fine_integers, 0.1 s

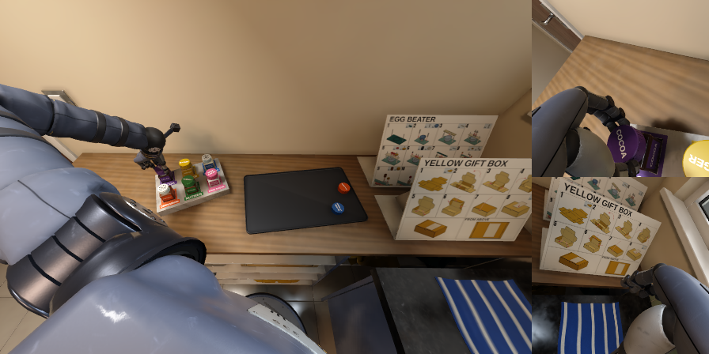R 378 -382 370, 0 0 -100, 100 0 0, 96, tips 15 -12 123, 21 106 124, 4 106 125, -13 107 122, -28 104 102. L 284 669 101, 1 0 -100, 12 -99 0, 37, tips 15 -20 124, 24 -71 125, 7 -72 125, -10 -42 56, -22 -42 51. Base. Head 34 50. Camera 114 42 635, 53 35 -77, 55 -83 0
37826,-38169,36962,22215,22212,-1,9600,1494,-1204,12306,2111,10565,12424,395,10633,12532,-1254,10668,12163,-2815,10436,10223,28382,66921,10139,-31332,-1881,-96,3712,1454,-1954,12432,2427,-7117,12500,674,-7213,12541,-996,-4250,5613,-2187,-4201,5113,0,0,0,5850,8793

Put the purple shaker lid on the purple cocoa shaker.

37870,-38129,36966,22205,22215,1,9600,1492,-1200,12307,2113,10562,12425,393,10631,12533,-1256,10666,12164,-2816,10434,10224,28480,66916,10022,-30988,5081,-96,2255,1715,-4866,11629,2176,-5760,12217,620,-5814,12120,-1041,-4194,5664,-2151,-4207,5126,5,1,-2,5839,8793
